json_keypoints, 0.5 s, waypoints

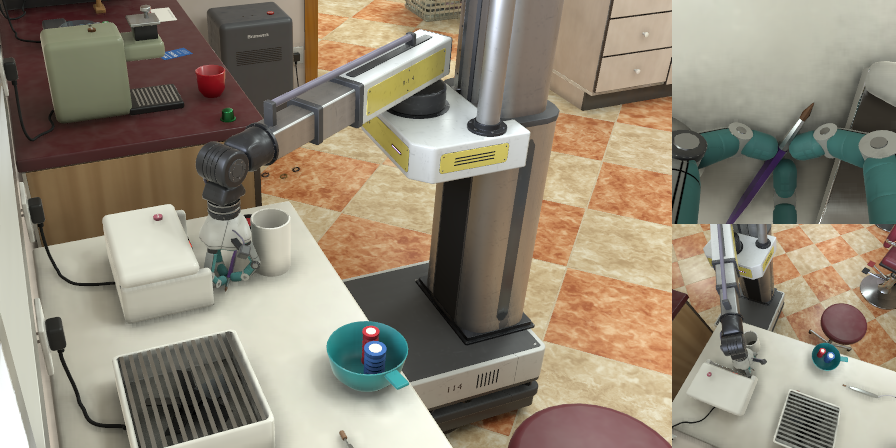R 609 343 -1, 3 3 -100, 92 -39 2, 12, tips 0 -14 132, 11 7 132, -12 8 132. Camera 883 1576 929, -32 -78 -54, -93 37 1
{"arm": {"points": [604.6, 339.1, 118.5, 594.0, 348.7, -1.7, 623.3, 336.5, -1.0], "thumb": [0.0, -14.2, 131.8], "index": [11.3, 6.7, 132.4], "middle": [-11.9, 7.8, 131.7]}}

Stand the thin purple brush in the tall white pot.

{"arm": {"points": [605.8, 339.6, 117.7, 596.7, 348.4, -2.4, 623.0, 337.4, -1.8], "thumb": [0.0, -16.9, 132.7], "index": [12.7, 6.9, 132.3], "middle": [-4.2, 2.6, 132.6]}}
